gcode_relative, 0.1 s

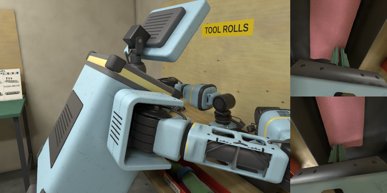R 511 -232 32, 1 1 -100, 100 -1 1, 5. L 511 -23 31, 0 0 -100, -100 2 0, 6. Base. Camera -155 -750 501, 38 89 -24, 92 -40 -2

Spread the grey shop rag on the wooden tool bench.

T1 G91 G1 X0.3 Y0.2 Z11.8 A0.0 B0.0 C0.0 S12.6
T2 G91 G1 X0.6 Y-0.1 Z12.0 A0.0 B0.0 C0.0 S11.9
